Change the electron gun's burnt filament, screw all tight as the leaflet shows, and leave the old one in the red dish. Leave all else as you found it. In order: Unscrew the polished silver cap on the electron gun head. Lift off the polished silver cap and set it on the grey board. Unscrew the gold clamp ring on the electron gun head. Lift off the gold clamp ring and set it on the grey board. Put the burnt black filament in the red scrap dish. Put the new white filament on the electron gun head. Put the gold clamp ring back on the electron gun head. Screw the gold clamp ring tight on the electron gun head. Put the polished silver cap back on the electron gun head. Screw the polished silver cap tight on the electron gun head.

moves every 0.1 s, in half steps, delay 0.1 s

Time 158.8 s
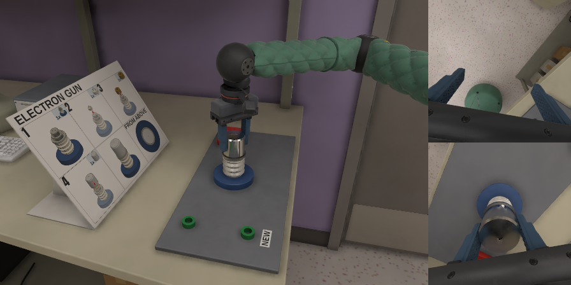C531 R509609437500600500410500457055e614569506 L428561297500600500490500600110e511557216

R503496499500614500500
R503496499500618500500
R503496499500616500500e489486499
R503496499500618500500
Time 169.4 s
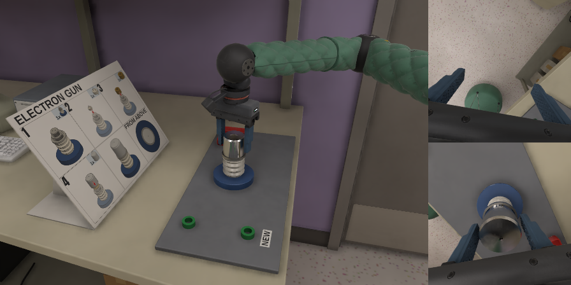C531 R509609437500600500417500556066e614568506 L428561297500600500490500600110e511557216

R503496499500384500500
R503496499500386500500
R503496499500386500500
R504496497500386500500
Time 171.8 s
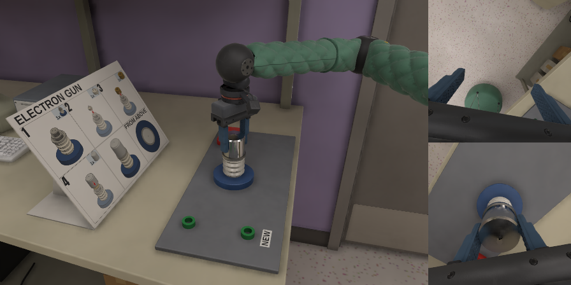C531 R509609437500600500417500445055e614569506 L428561297500600500490500600110e511557216

R503496499500614500500
R503496499500612500500
R503496499500614500500
R503496499500614500500
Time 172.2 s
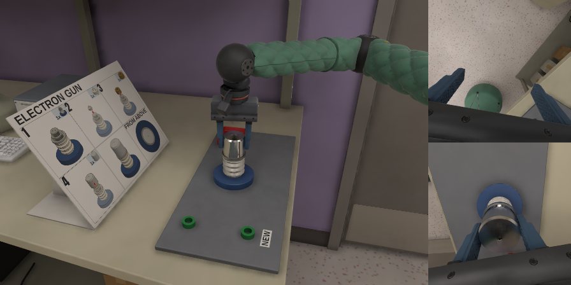C531 R509609437500600500402500521055e614569506 L428561297500600500490500600110e511557216

R503496499500612500500
R503496499500612500500
R503496499500614500500
R503496499500614500500e488478501
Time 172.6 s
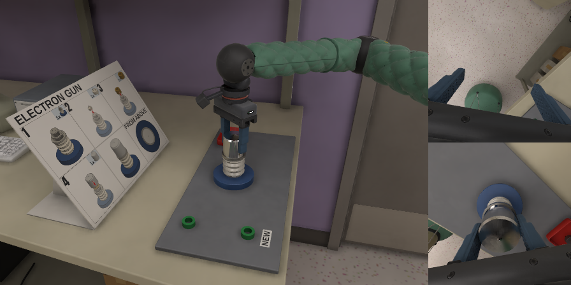C531 R509609437500600500449500586055e614569506 L428561297500600500490500600110e511557216

R503496499500614500500
R503496499500614500500
R503496499500614500500
R503496499500612500500
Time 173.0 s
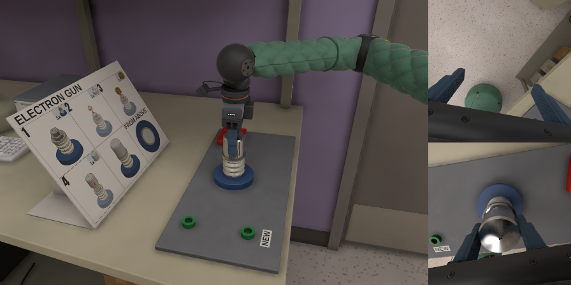C531 R509609437500600500528500596055e614568506 L428561297500600500490500600110e511557216

R503496499500612500500
R503496499500612500500
R503496499500612500500
R503496499500610500500
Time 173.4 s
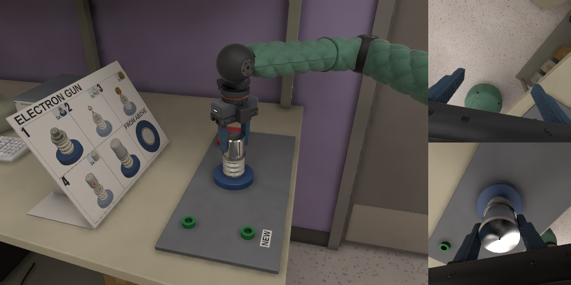C531 R509609437500600500589500546055e614569506 L428561297500600500490500600110e511557216

R503496499500594500500
R503496499500578500500
R503496499500558500500
R503496499500544500500
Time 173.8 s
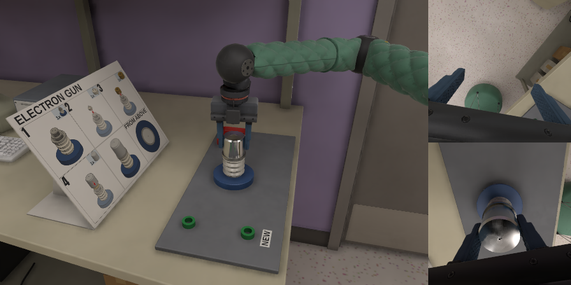C531 R509609437500600500598500480055e614569506 L428561297500600500490500600110e511557216

R504496497500528500500
hold
hold
hold
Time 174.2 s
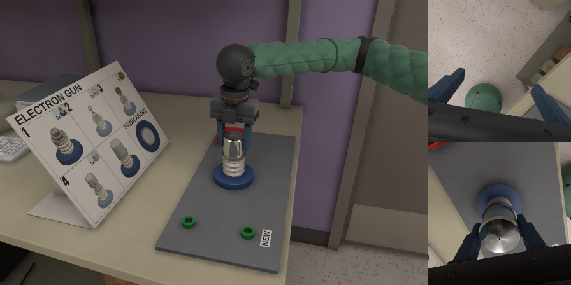C531 R509610437500600500592500461056e614569506 L428561297500600500490500600110e511557216

R504496497500502500518
hold
hold
hold
R501496498
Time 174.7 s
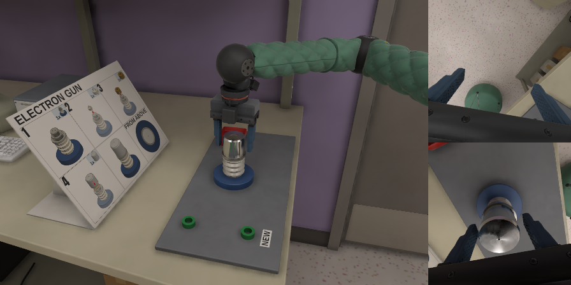C531 R509609437500600500592500461074e614569506 L428561297500600500490500600110e511557216

hold
R503486499500494500500
R503470499500482500500
R504446497500462500500
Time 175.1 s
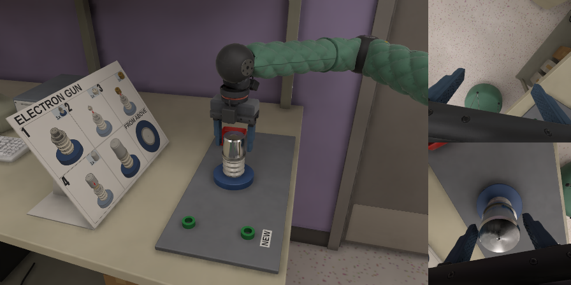C531 R509609437500600500592500462074e614569506 L428561297500600500490500600110e511557216

R503426495500438500500
R512424481500418500536
R526438459500406500500
R539462437500404500500
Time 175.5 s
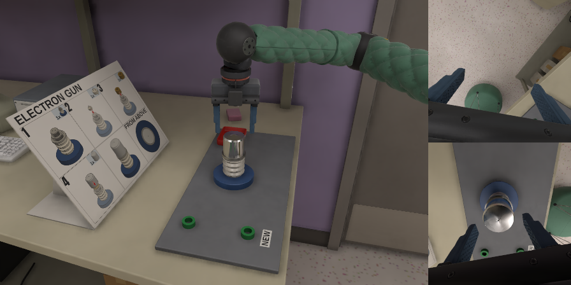C531 R510596436500600500600500502074e612566506 L428561297500600500490500600110e511557216

R548476424500404500500
R549488422500412500500
R547492427498422499500
R538492439499436497500
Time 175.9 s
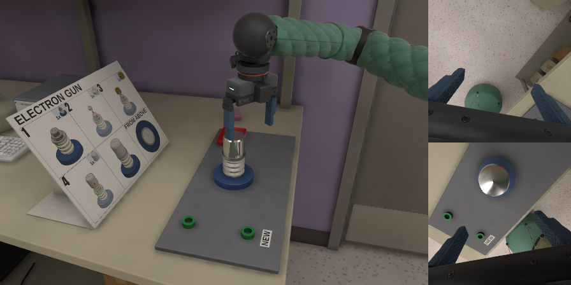C531 R519591422499600500577500564110e609562506 L428561297500600500490500600110e511557216

R530492450500448500500
R524494463500460500500
R518496473498474499500
R511496483498486499500
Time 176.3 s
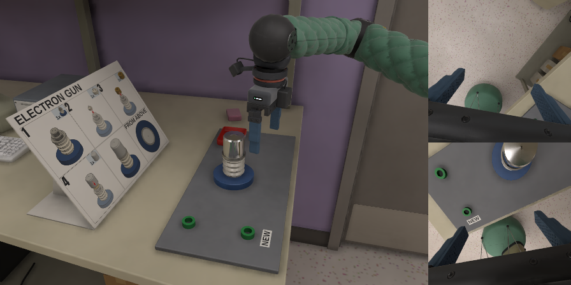C531 R525590412500600501546500589110e606556505 L428561297500600500490500600110e511557216

R506496492500494500500
hold
hold
hold
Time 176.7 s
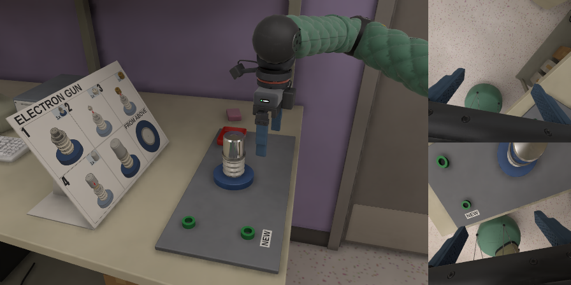C531 R526590410500600500539500592110e606555505 L428561297500600500490500600110e511557216

hold
hold
hold
hold
